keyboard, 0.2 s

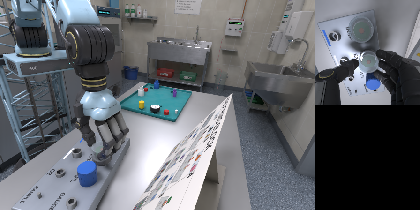R -146 337 414, 0 100 0, 90 0 -43, 49, tips 0 -34 175, 30 29 176, 0 38 178, -30 29 176. Base. Camera 439, 3 43 90, 100 -6 0

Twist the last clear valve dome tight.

> w1 e21 x15
